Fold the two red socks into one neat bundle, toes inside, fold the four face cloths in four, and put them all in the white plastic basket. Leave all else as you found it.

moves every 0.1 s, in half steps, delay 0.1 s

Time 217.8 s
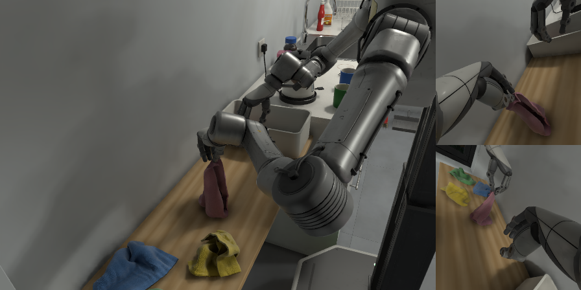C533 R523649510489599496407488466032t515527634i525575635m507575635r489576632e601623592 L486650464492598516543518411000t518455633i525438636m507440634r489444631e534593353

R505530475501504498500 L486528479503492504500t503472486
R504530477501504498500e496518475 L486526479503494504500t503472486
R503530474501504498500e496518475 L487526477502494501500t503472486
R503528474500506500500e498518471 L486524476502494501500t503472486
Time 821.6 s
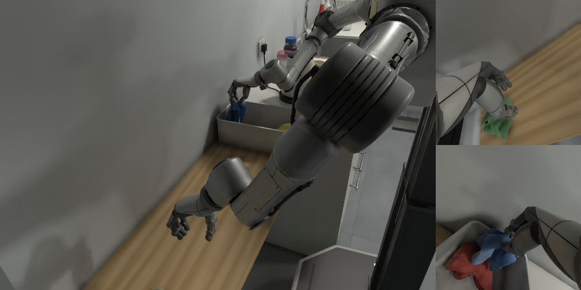C533 R509662590469594514415465540008t517539634i525563636m507563637r489556632e614590620 L477658398500600500593500462049t513482634i525417636m507416636r489416631e538544341

Rt502522492
R502498501501500503500t502522492
Rt502522492
Rt502522492
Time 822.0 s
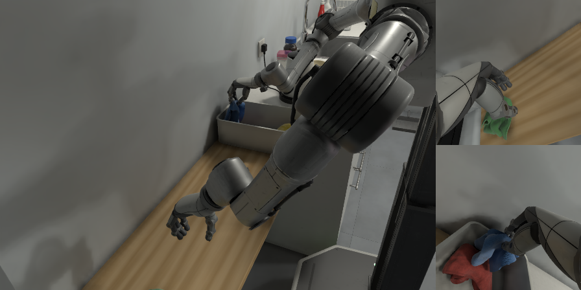C533 R509663591466593516416462540008t517539634i526563636m507564637r489556632e615592620 L477658398500600500593500462049t513482634i525417636m507416636r489416631e538544341

Rt502522492
Rt502522492
R502498501t502522492
R503498504t502522492
Rt502522492
Rt502522492
R502500501t502522492
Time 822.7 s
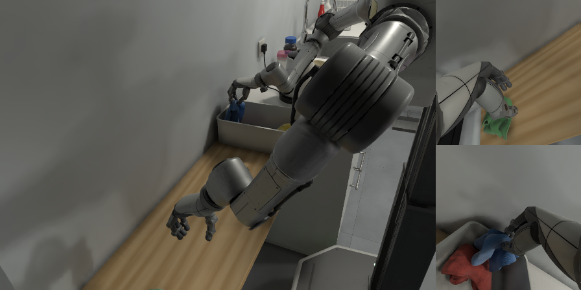C533 R509663591466593516416462540008t517539634i526563636m507564637r489556632e615592620 L477658398500600500593500462049t513482634i525417636m507416636r489416631e538544341

Rt502522492
Rt502522492
Rt502522492
Rt502522492
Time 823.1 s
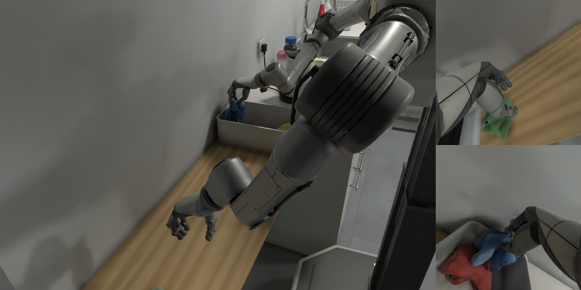C533 R509663591466593516416462540008t517540634i526563636m507564637r489556632e615592620 L477658398500600500593500462049t513482634i525417636m507416636r489416631e538544341

Rt502522492
Rt502522492
Rt502522492
Rt502522492
Rt502522492
R503500499t502522492
R504504500501500503500t502522492
R505510498503500504500t502522492e497508496
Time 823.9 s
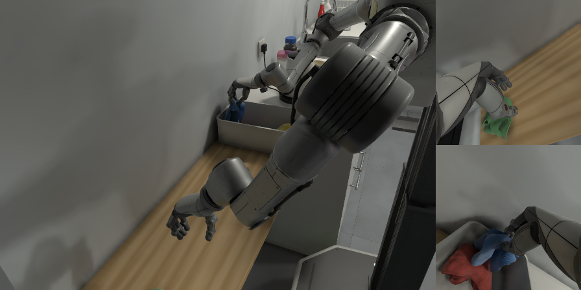C533 R509663591465592516417462540008t517540634i526563636m507564637r489556632e615593620 L477658398500600500593500462049t513482634i525417636m507416636r489416631e538544341

R506514497503500506500t502522492e498512495
R507514495t502522492
R511516497503500504500t502521492
R511516497503500504500t502521492
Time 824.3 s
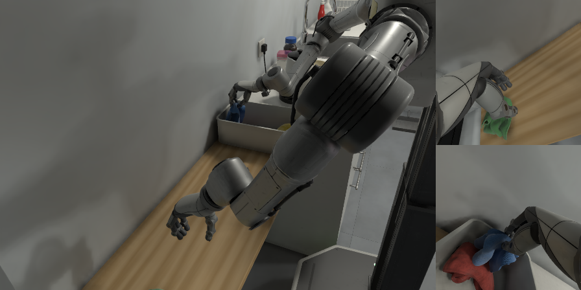C533 R510666590463591518418458539008t517540634i526563636m507564637r489556632e615595618 L477658398500600500593500462049t513482634i525417636m507416636r489416631e538544341

R511516497t502521492
R512512495501500503500t502521492
R515512494501500503500t502521492
R516512493t502521492
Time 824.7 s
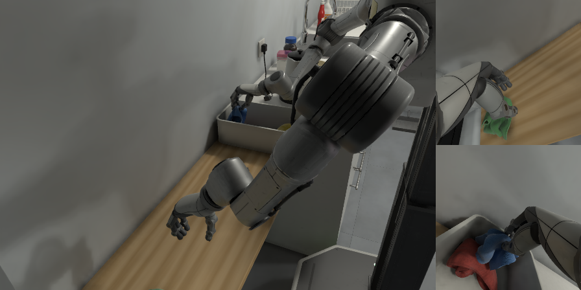C533 R512670589461590519418457538008t517540634i526563636m507564637r489556632e617598617 L477658398500600500593500462049t513482634i525417636m507416636r489416631e538544341

R515512494t502521492
R516512495t502521492
R518512496t502521492
R516512495501500503500t502521492
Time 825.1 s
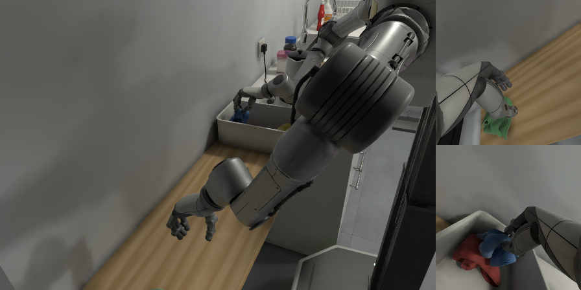C533 R515673588461590519418457538008t517540634i526563636m507564637r489556632e619600617 L477658398500600500593500462049t513482634i525417636m507416636r489416631e538544341

R515510494t502521492
R516512495t502521492
R517512494t502521492e501502498
R517510494t502521492e501502498
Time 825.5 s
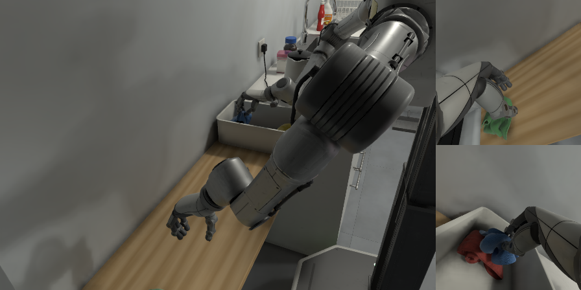C533 R518675587460590519419456538008t517540634i526563636m507564637r489556632e620602616 L477658398500600500593500462049t513482634i525417636m507416636r489416631e538544341

R516508495t502521492
R516510495t502521492
R514508496t502521492
R513506498t502521492
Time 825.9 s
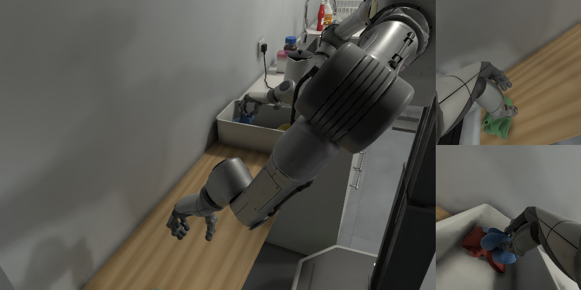C533 R520677585460590519419456538008t517540634i526563636m507564637r489556632e622603615 L477658398500600500593500462049t513482634i525417636m507416636r489416631e538544341

R510504499t502521492
Rt502521492
Rt502521492
R503498499t502521492
Rt502521492
Rt502521492
Rt502521492
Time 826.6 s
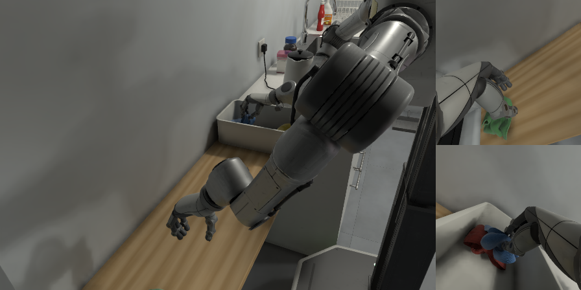C533 R521678585460590519419456538008t517540634i526563636m507564637r489556632e622603615 L477658398500600500593500462049t513482634i525417636m507416636r489416631e538544341

Rt502521492
Rt502521492
Rt502521492
Rt502521492
Rt502521492
Rt502521492
Rt502521492
Rt502521492
Rt502521492
Rt502521492
Rt502521492
Rt502521492
Rt502521492
Rt502521492
Rt502521492
Rt502521492
Rt502521492
Rt502521492
Rt502521492
Rt502521492
Rt502521492
Rt502521492
Rt502521492
Rt502521492
Rt502521492
Rt502521492
Rt502521492
Rt502521492
Rt502521492
Rt502521492
Rt502521492
Rt502521492
Rt502521492
Rt502521492
Rt502521492
Rt502521492
Rt502521492
Rt502521492
Rt502521492
Rt502521492
Rt502521492
Rt502521492
Rt502521492
Rt502521492
Rt502521492
Rt502521492
R504500500t502521492
R507500499t502521492
R510502499t502521492
R512502495t502521492
R515504494t502521492
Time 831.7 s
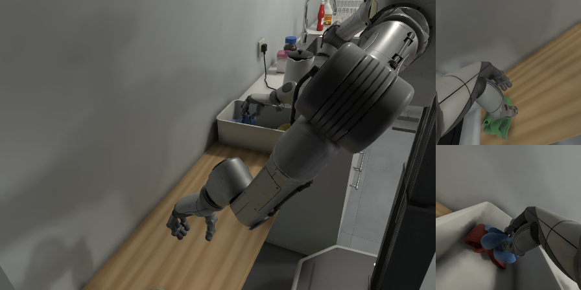C533 R523678584460590519419456538008t517540634i526563636m507564637r489556632e623604615 L477658398500600500593500462049t513482634i525417636m507416636r489416631e538544341

R516506495t502521492
R518506496t502521492
R516506495498500499500t502521492
R516506495t502521492
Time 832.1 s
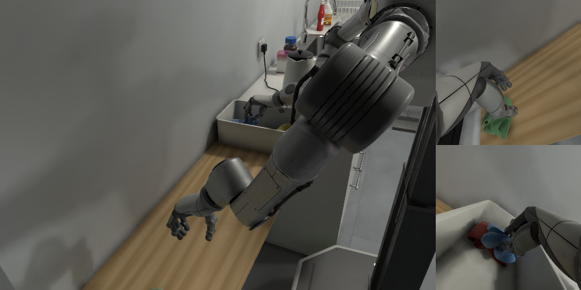C533 R526680583460590519419456539008t517540634i526563636m507564637r489556632e625605615 L477658398500600500593500462049t513482634i525417636m507416636r489416631e538544341

R516506495t502521492
R516508495t502521492
R516508495t502521492e500502500
R516508495499500497500t502521492
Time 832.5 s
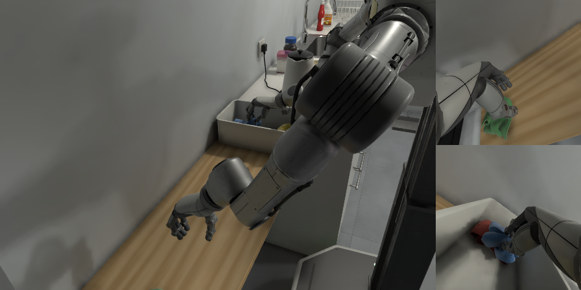C533 R529682582461590518419457539008t517540634i526563636m507564637r489556632e626605614 L477658398500600500593500462049t513482634i525417636m507416636r489416631e538544341

R516508495t502521492
R515508494499500497500t502521492
R514508496t502521492
R511504497498500499500t502521492
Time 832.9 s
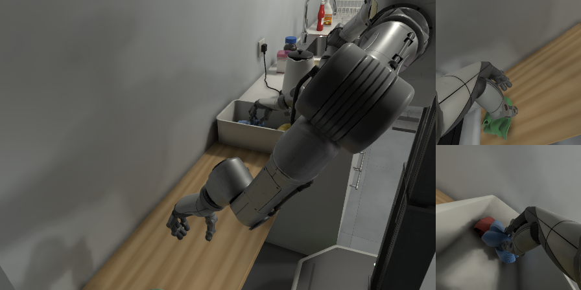C533 R531684581462591518418458539008t517540634i526563636m507564637r489556632e627606614 L477658398500600500593500462049t513482634i525417636m507416636r489416631e538544341

R508504498498500499500t502521492
Rt502521492
R504500500t502521492
Rt502521492
Rt502521492
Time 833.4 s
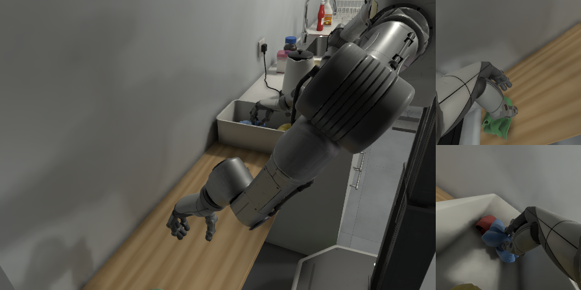C533 R532684580463591517417459539008t517540634i526563636m507564637r489556632e628606614 L477658398500600500593500462049t513482634i525417636m507416636r489416631e538544341

Rt502521492
Rt502521492
Rt502521492
Rt502521492
Rt502521492
Rt502521492
R503500499499500497500t502521492
R505502498t502521492
R509504496497500496500t502521492
R513504493498500495500t502521492
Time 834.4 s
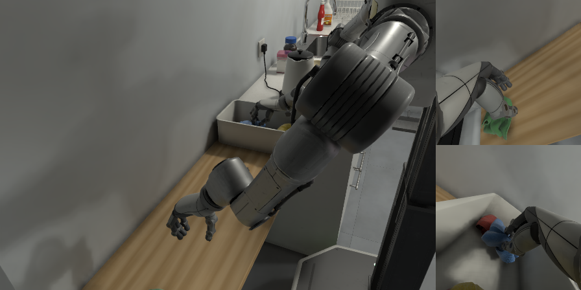C533 R533685580465592517417461539008t517540634i526563636m507564637r489556632e628606614 L477658398500600500593500462049t513482634i525417636m507416636r489416631e538544341

R513506493498498492500t502522492
R515506494496498491500t502522492
R515506494496498491500t502522492
R514508492494500490500t502522492
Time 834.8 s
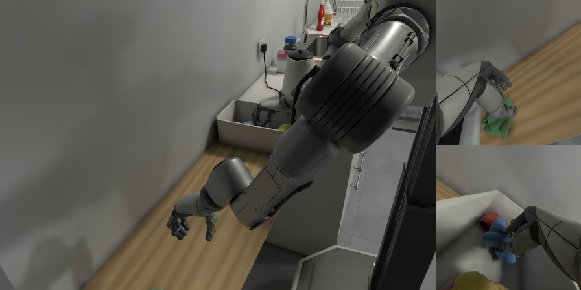C533 R535686579470594514414467540008t517539635i526563636m507564637r489555632e628605615 L477658398500600500593500462049t513482634i525417636m507416636r489416631e538544341

R513508493494500490500t502522492
R513508493495498488500t502522492
R515508494495498488500t502522492e488488505
R515508494495498488500t502522492
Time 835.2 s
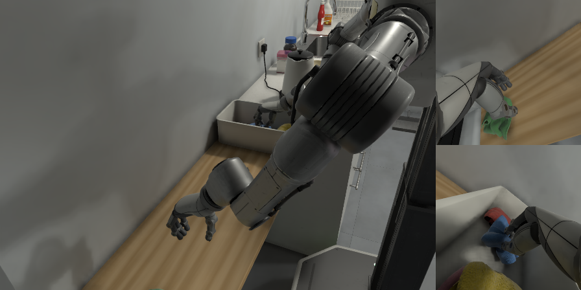C533 R538688577476597511412474540008t517539635i525562636m507563636r489555632e628604615 L477658398500600500593500462049t513482634i525417636m507416636r489416631e538544341

R514508496495498488500t502522492
R512508495495498488500t502523491
R509506496496498491500t503523491
R508504498497498494500t503523492
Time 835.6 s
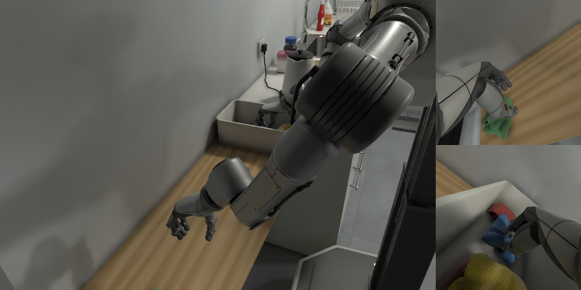C533 R540691575485599507410484540008t516538635i525562636m507563636r489555632e626602616 L477658398500600500593500462049t513482634i525417636m507416636r489416631e538544341

Rt503523492
Rt503523492
Rt503523492
Rt503523491
Rt503523491
R503500499499500497500t503523491
Rt503523492
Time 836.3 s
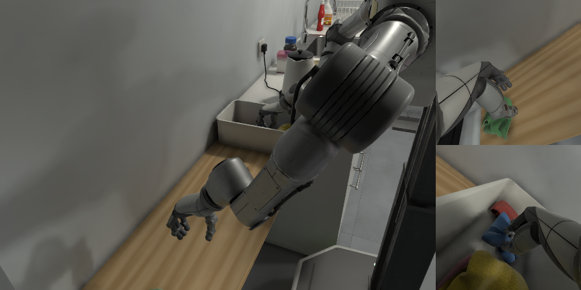C533 R541691575487599505409486539008t516538635i525562636m507563636r489555632e626602616 L477658398500600500593500462049t513482634i525417636m507416636r489416631e538544341

R504502497497498496500t503523492
R504504497498498495500t503523492
R505506498497498494500t503523491
R506506497497498494500t503523491
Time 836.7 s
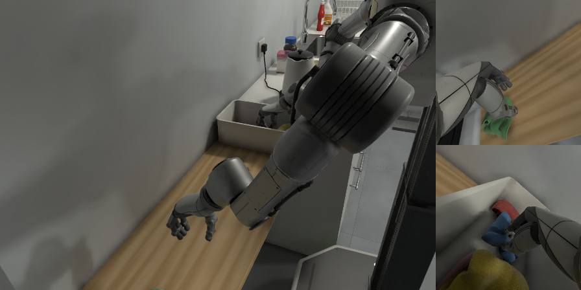C533 R542692575490599504409489539008t516538635i525562636m507563636r489555632e625601617 L477658398500600500593500462049t513482634i525417636m507416636r489416631e538544341

R504506497498498492500t503523491
R504506497498498492500t503523492
R505508496498500492500t503523492
R506508497497500494500t503523492
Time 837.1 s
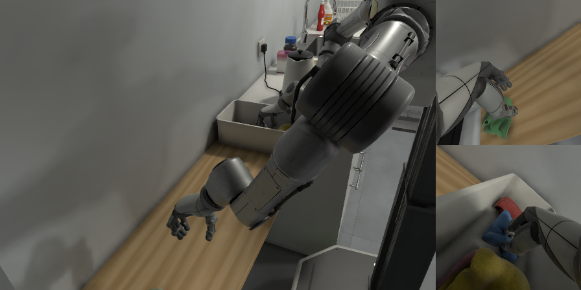C533 R542693574496600502408495538008t516538635i525561635m507562636r489555631e623601617 L477658398500600500593500462049t513482634i525417636m507416636r489416631e538544341

R504508497495500493500t503523491
R504508497497500494500t503524491
R505508498498500495500t503524491
R505508498498500495500t503524491
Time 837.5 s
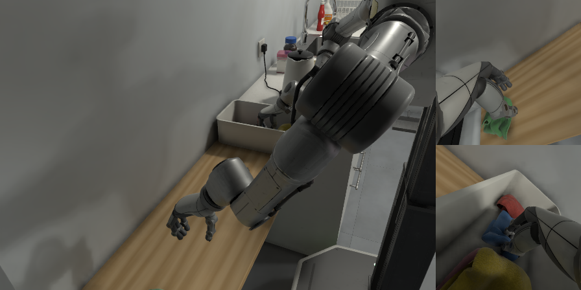C533 R543694573500600500408500539008t516538635i525561635m507562635r489554631e622600617 L477658398500600500593500462049t513482634i525417636m507416636r489416631e538544341

Rt503524491
Rt503524491
Rt503524491
Rt503524491
Rt503523491i498488496
R504502500495500497500t502518494i498491497m500494498r500503501
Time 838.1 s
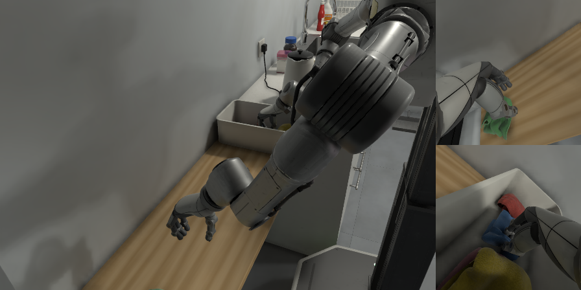C533 R543694573502600500408502539008t516538635i525561635m507562635r489554631e621600617 L477658398500600500593500462049t513482634i525417636m507416636r489416631e538544341

R504496502492498493500t501509497i499497499m500498499r500506501
R504494502492498489500t500499499i500504500m500504500r500508500
R504494500493500487500t501503499i500501500m499500500r500508500e475476509
R505494498494500485500t500500499i500504500m500503500r500511500
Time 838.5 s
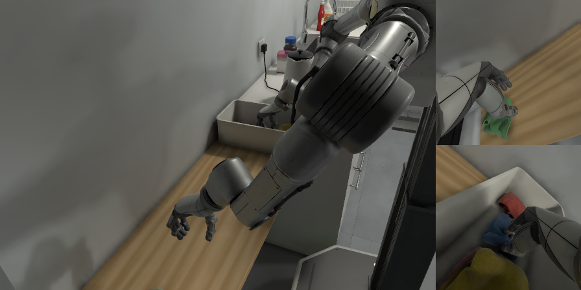C533 R543693573508600496408509538014t516535635i525564636m507565635r489560631e619596619 L477658398500600500593500462049t513482634i525417636m507416636r489416631e538544341

R505494498494500485500t500502499i500502500m500501500
R506494497495500488500t500499499i500505500m500505500r500508501
R506494497496500491500t500496499i500507500m500507500r500505500
R507492495496498491500i499507499m500507499r500503500
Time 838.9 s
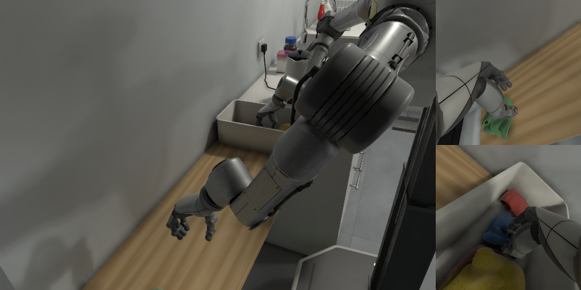C533 R544692572517598492409518537020t516533634i525569636m506569635r489570631e615593620 L477658398500600500593500462049t513482634i525417636m507416636r489416631e538544341

R507492495496496491500t499496499m500505500r500501500
R507492495496496491500t500499500i500499500m500501500
R507490495496496491500t500501500i500501500m500501500r500499500
R509488496498494492500t501510498i500496499m500498499r500497500
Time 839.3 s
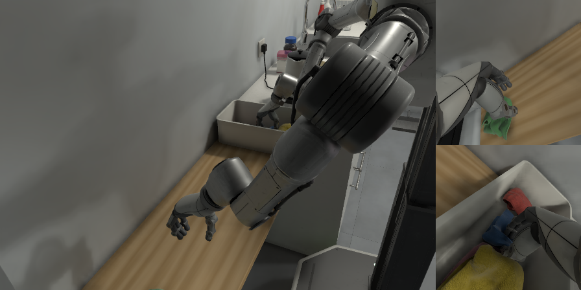C533 R546691571523597490410526534026t515530634i525572635m506573635r489571631e613590620 L477658398500600500593500462049t513482634i525417636m507416636r489416631e538544341

R509488496498494492500t502518496i499493498m500496499
R508492498t502520494i499490498m500494499
R504496500499500497500t501513495
Rt499504499i500497500r500498500
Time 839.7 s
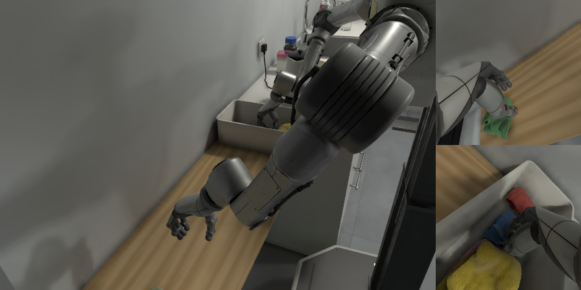C533 R547689570527596489410529532004t518547630i524565633m506569634r489569631e612588621 L477658398500600500593500462049t513482634i525417636m507416636r489416631e538544341

Rt498497502i501500500
Rt498494503i501501501m500500501r500498500
Rt498494503r500498500
Rt498494502i500502501r500498500
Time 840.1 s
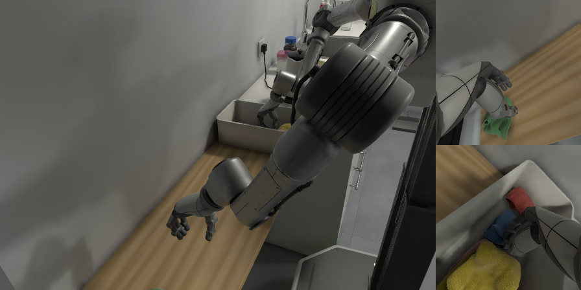C533 R547689570528595489410530532008t518543632i525566634m506568635r489566631e611587621 L477658398500600500593500462049t513482634i525417636m507416636r489416631e538544341

Rr500497500
hold
Rt499498501
R503494499i500501500
R503488499t499494501i500501501r500505500
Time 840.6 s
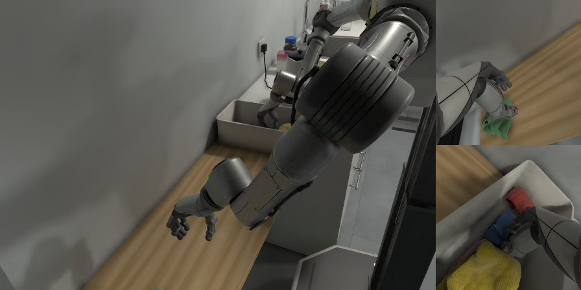C533 R547689570528595489410530532013t517539634i524567635m506568635r489564631e612587621 L477658398500600500593500462049t513482634i525417636m507416636r489416631e538544341

R500480500502498501500t499492501i500503501m500503501r500508500
R500474500503498504500t499493500
R503468499503500506500m500502500
R503464499503502506500
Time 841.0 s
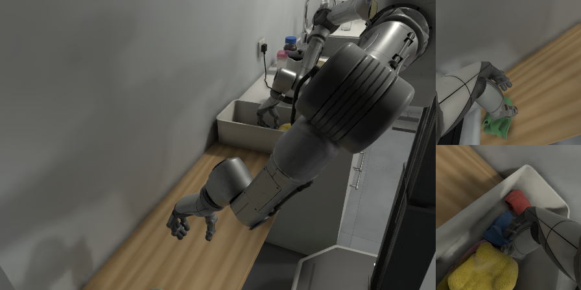C533 R547685570526596491409528531023t515531634i524570636m506570636r489571631e613585622 L477658398500600500593500462049t513482634i525417636m507416636r489416631e538544341

R502462501502502508500
R500462500503502511500i500501500m500501500e508484507
R501464498503502511500t500498500i500502499m500502500r500502500
R501462498504502509500m500502500
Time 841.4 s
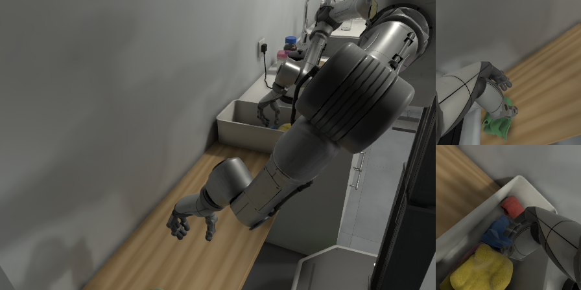C533 R546677570519598493408521533024t515531634i524571636m506571635r489571631e615582624 L477658398500600500593500462049t513482634i525417636m507416636r489416631e538544341

R501462498504502509500i500502500
R501462498503502511500
R501464498503502511500
R499464497502502508500
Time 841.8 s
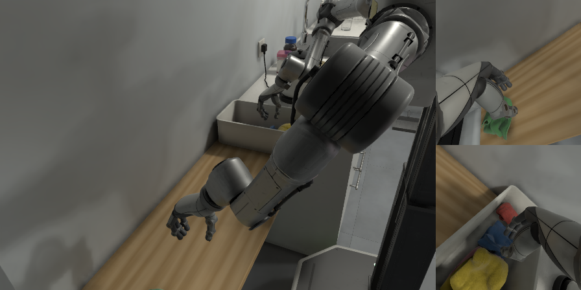C533 R546669570512599495407513535028t515529634i525573635m506572635r489573631e618580625 L477658398500600500593500462049t513482634i525417636m507416636r489416631e538544341

R498466495502502508500
R497468496502502508500 L502498501
R499474497503502506500e497494501
R501482498503502504500e495492502
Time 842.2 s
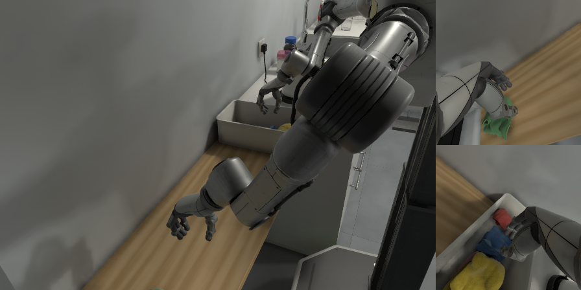C533 R545663569507600497407508537028t515529634i525573636m506572635r489573631e619580625 L477658398500600500593500462049t513482634i525417636m507416636r489416631e538544341

R503490499501502503500
hold
hold
hold
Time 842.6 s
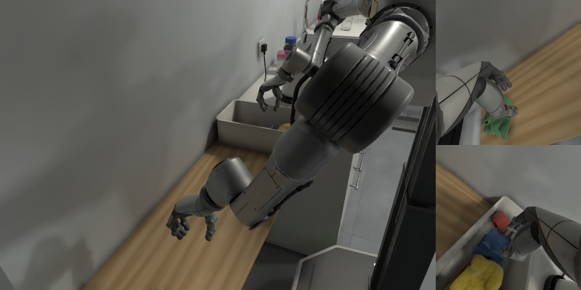C533 R544661569505600498408505538028t515529634i525573636m506572635r489573631e618579625 L477658398500600500593500462049t513482634i525417636m507416636r489416631e538544341

hold
R498490492497498501500
R492478482495498504500
R484466471492498507500
R479458463489498508500
